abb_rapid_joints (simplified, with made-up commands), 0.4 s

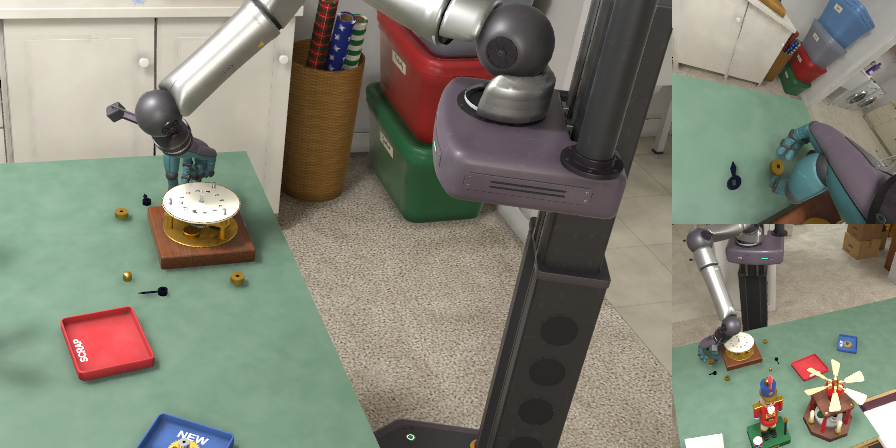R joints 25 86 42 69 93 -79 -31, 584 -128 24, 0 0 -100, -29 -96 0, 30, tips 15 24 125, 24 69 125, 6 70 125, -10 41 64, -22 39 58. Torso joints 843. Base. Camera 260 1416 977, 2 -84 -54, -99 -9 11
MoveAbsJ [25.4,85.7,42.0,68.5,92.6,-78.7,-30.6], v10, fine, tool0;
g_MoveTo 30.2;
Set_thumb [14.9,24.1,124.8];
Set_index [23.8,69.0,125.3];
Set_middle [6.3,69.6,125.4];
Set_ring [-9.6,40.8,64.1];
Set_little [-21.7,39.5,57.5];
Set_torso [842.9];
Set_base [0.0,0.0,0.0];

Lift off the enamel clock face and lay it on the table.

MoveAbsJ [30.5,71.3,43.2,97.2,80.3,-73.8,4.6], v300, fine, tool0;
g_MoveTo 11.9;
Set_thumb [15.5,39.9,121.3];
Set_index [23.3,59.8,124.4];
Set_middle [6.3,60.5,123.4];
Set_ring [-9.6,40.1,65.4];
Set_little [-21.5,39.5,59.2];
